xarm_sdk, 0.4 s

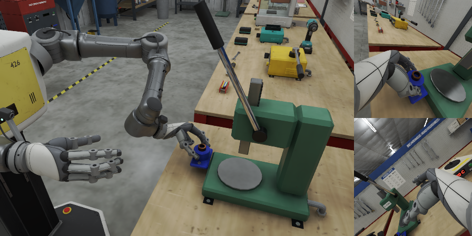R 552 -154 1184, 61 77 -16, 79 -59 18, 104, tips 9 -10 133, 25 112 135, 7 113 135, -11 113 131. L 703 150 966, 76 -18 -63, -23 -97 0, 48, tips 13 -17 134, 26 -81 135, 7 -81 135, -11 -45 61. Camera 830 -504 1530, -26 79 -55, 95 31 0
right.set_servo_cartesian([551.6, -153.8, 1184.2, 132.6, -76.2, 99.9])
right.set_gripper_position(850)
right.move_thumb(8.8, -9.9, 133.1)
right.move_index(24.9, 112.2, 134.9)
right.move_middle(6.5, 112.7, 135.4)
right.move_ring(-11.4, 113.1, 131.4)
left.set_servo_cartesian([702.9, 149.9, 966.1, 179.9, -51.1, -13.0])
left.set_gripper_position(393)
left.move_thumb(13.0, -16.7, 134.2)
left.move_index(26.0, -80.6, 135.3)
left.move_middle(6.6, -81.3, 134.8)
left.move_ring(-10.9, -44.8, 61.5)

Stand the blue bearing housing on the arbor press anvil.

right.set_servo_cartesian([550.5, -154.8, 1184.5, 132.1, -76.2, 100.3])
left.set_servo_cartesian([713.1, 137.1, 1001.3, 180.1, -51.1, -12.9])
left.set_gripper_position(275)
left.move_thumb(16.1, -55.9, 122.9)
left.move_index(23.9, -60.2, 130.3)
left.move_middle(6.0, -62.0, 128.7)
left.move_ring(-10.9, -46.8, 60.5)
